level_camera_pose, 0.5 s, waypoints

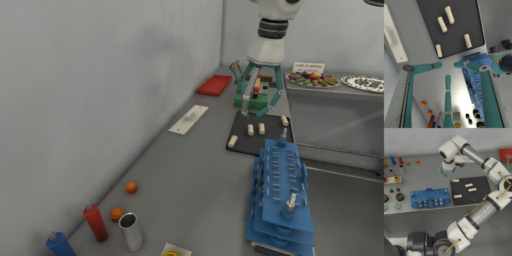R 162 253 500, -6 99 11, 38 12 -92, 36, tips 0 -24 199, 21 12 199, -21 12 199. Base. Camera 414, -1 52 86, 100 2 0
R541563375494599511538512408036t500500500i500500500m500500500 B500500500

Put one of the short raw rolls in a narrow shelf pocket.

R537573387489599509573515433038t500499501i501501501m499501501
